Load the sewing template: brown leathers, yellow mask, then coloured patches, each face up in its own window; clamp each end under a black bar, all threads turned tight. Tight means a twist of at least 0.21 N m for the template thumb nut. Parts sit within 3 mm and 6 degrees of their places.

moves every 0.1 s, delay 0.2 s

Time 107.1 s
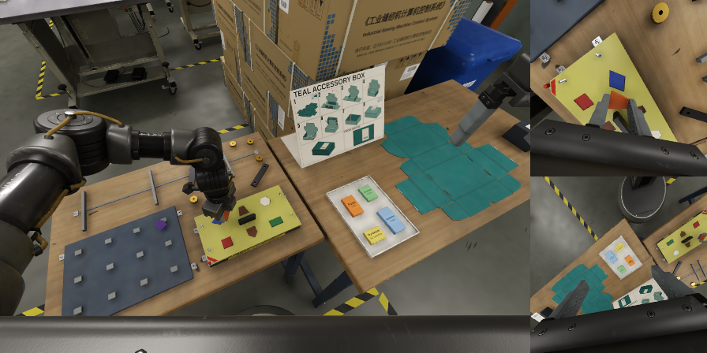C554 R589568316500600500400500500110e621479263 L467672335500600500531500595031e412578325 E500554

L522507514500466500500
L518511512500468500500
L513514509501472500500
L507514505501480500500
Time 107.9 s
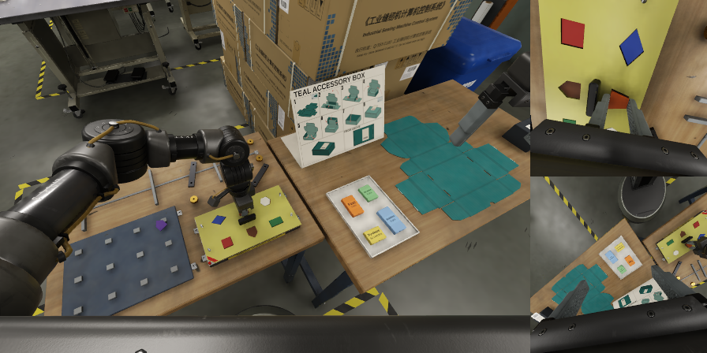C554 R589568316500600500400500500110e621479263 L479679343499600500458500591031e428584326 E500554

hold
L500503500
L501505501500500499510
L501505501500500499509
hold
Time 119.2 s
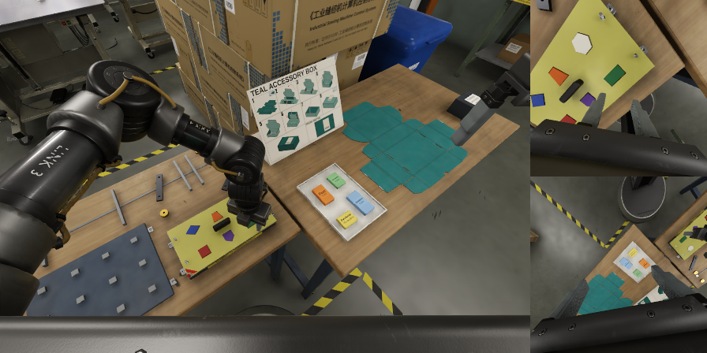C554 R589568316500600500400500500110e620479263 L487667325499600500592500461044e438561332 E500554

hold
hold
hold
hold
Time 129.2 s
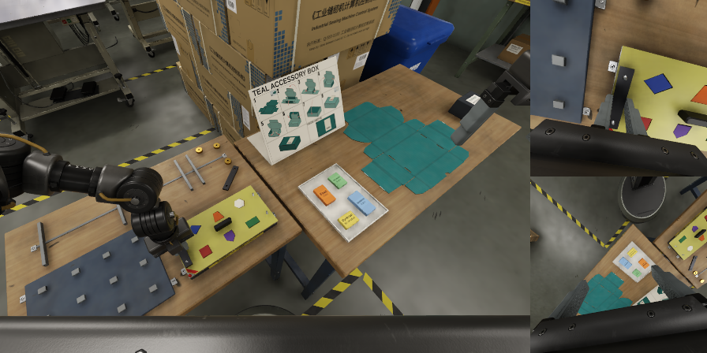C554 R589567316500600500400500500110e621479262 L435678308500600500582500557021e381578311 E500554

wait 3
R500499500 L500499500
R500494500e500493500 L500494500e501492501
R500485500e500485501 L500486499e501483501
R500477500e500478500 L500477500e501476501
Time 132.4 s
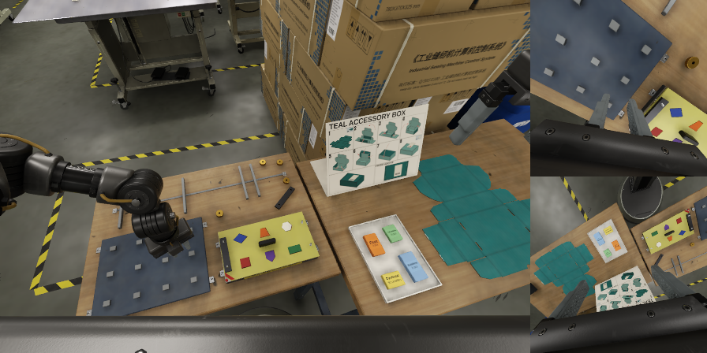C554 R589568316500600500400500500110e620479263 L434679308500600500582500557031e381578312 E500554

B522502577
B521502574
B520502569
B517501561
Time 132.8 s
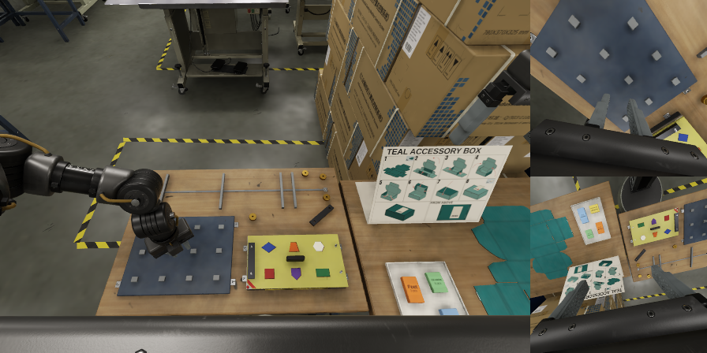C554 R589567316500600500400500500110e620479262 L434679308500600500582500557031e382578311 E500554

B515501553
B513501545
B510501536
R502500498 B507501527
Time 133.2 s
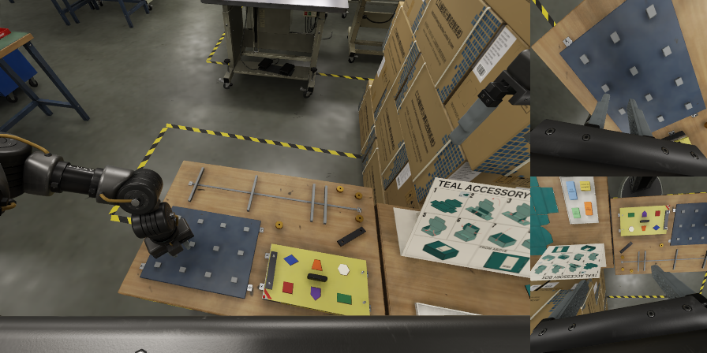C554 R589567316500600500400500500110e621478262 L435679308500600500582500557031e382578311 E500554

R502500498 B504501515
R502500497 L502499500
hold
hold
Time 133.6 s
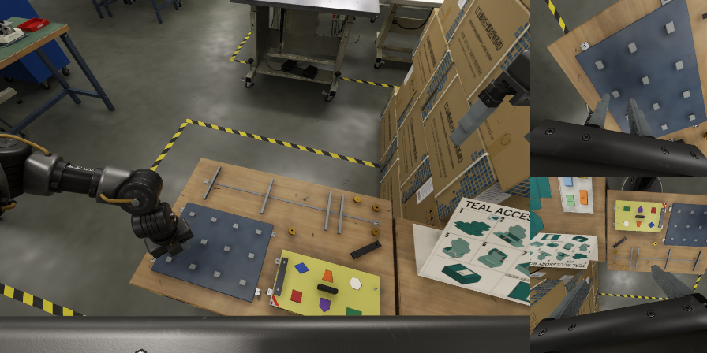C554 R589567316500600500400500500110e621479262 L435679308500600500582500557031e382578311 E500554

L500500499
hold
hold
hold
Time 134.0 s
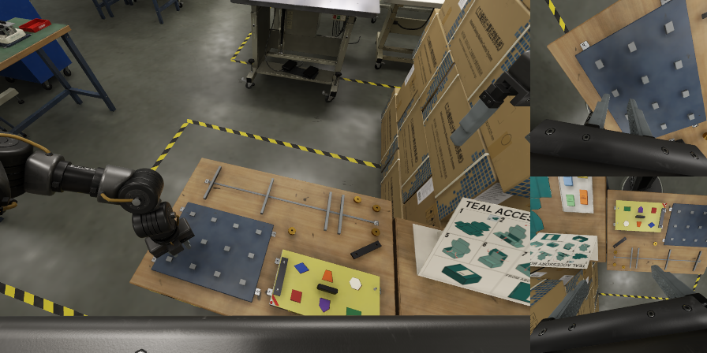C554 R589568316500600500400500500110e620479263 L435679309500600500582500557031e382578312 E500554

hold
hold
B500500500 E497498
E487493
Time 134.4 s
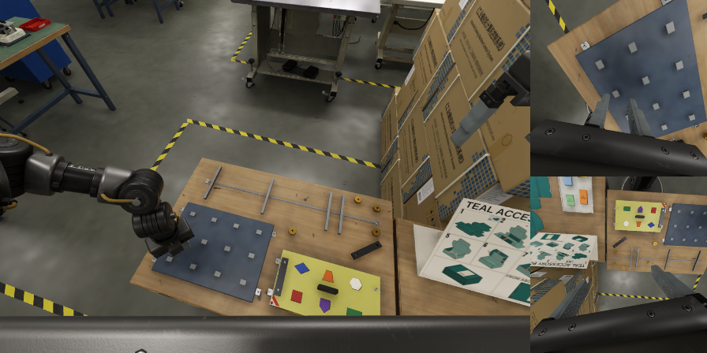C554 R589568316500600500400500500110e621479262 L435679308500600500582500557031e382578312 E500554

E476488
E476488
hold
hold
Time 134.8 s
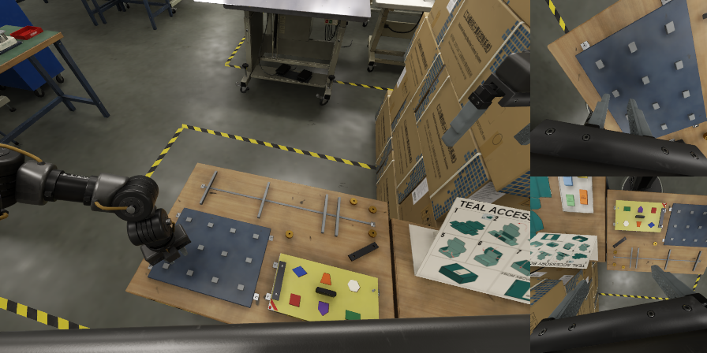C553 R585568319500600500400500496110e619479267 L432680305500600500580500560031e379578307 E498553

hold
hold
hold
hold
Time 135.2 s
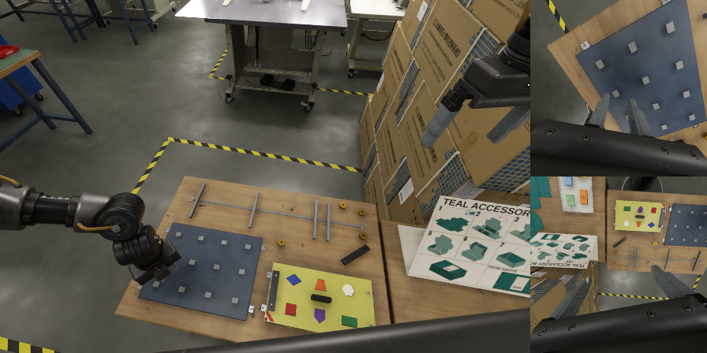C551 R580568324500600500401500490110e617480274 L428680301500600500576500565031e375579299 E494552

hold
R501500500
R503500500
R508501501501500501500
R513501502503500502500
R519502503504499503500e515507487
R524504503504499503500e516508485
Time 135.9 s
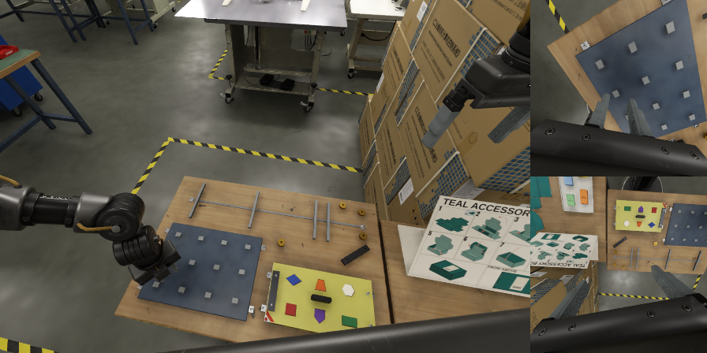C551 R582569324500600500401500490110e618480273 L428680301500600500576500565031e375579299 E494552

R529506503505499503500e520512483
R532509502505499504500e524517481
R535513501506498504500e527521479
R537518499506497504500e529525478
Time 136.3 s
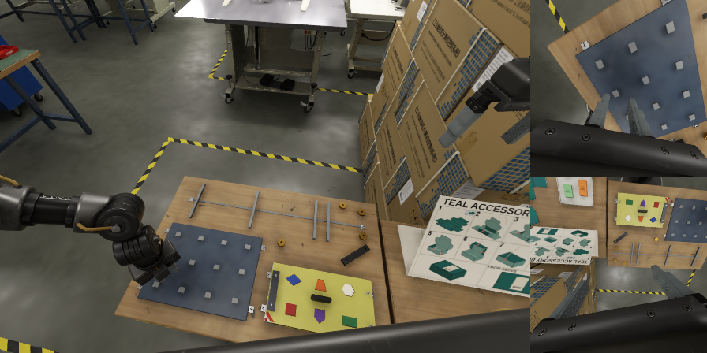C551 R591570325495600506401496489110e625484267 L428680301500600500576500565031e375579299 E494552

R538523498506496504500e530530478
R537529496506495504500e530535478
R534536495506494504500e530540480
R529543494505492504500
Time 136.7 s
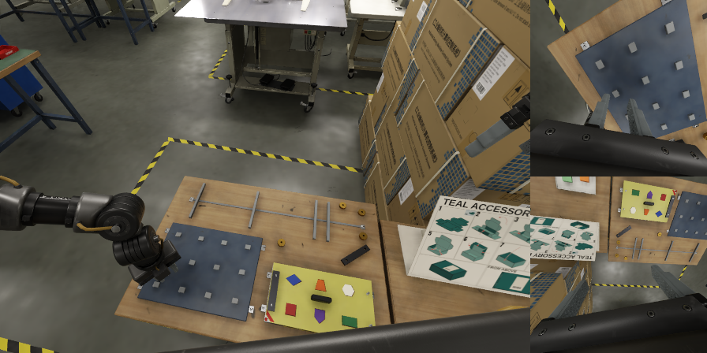C551 R605577325488598514402491484110e637494258 L428680301500600500576500565031e375579299 E494552

R522549493504490504500
R515555493504487504500e524554492
R506561494504485503500e522559496
R497564495504482502500e517560503
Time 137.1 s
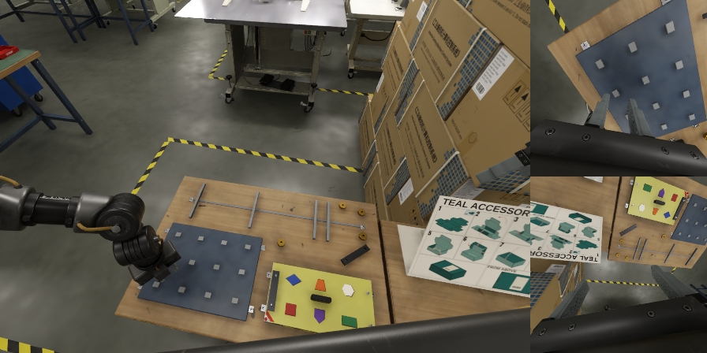C551 R617594323480596519405486473110e649512252 L428680301500600500576500565031e375579299 E494552

R488565495503480501500e512558510
R478565496503477501500e507558517
R469564497503474500500e503556524
R464561498503471499500e498554527
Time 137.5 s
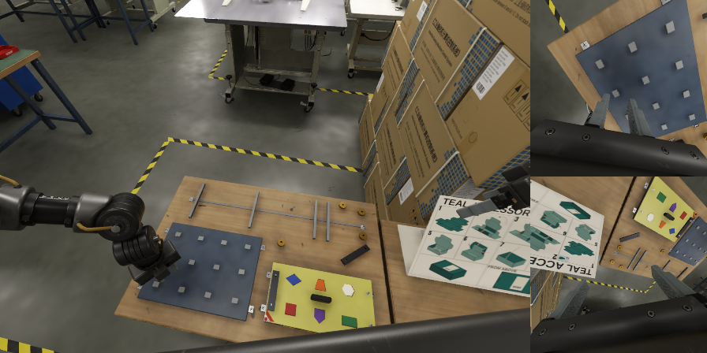C551 R617619321471594518415484450110e656535252 L427680301500600500576500565031e374579299 E494552

R460556497504469498500e494549533
R459550498504468497500e489542536
R459545499505466496500e485535541
R461541498504465495500e482529543
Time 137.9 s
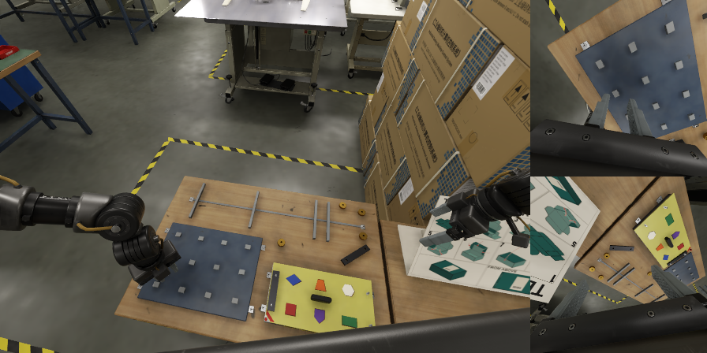C551 R604644319466594510441487420110e656557263 L428680301500600500576500565031e375579299 E494552

R465535499505465494500e480523542
R470530500506466493500e478516542
R475526500506466492500e477511541
R481521502505467491500e476509539
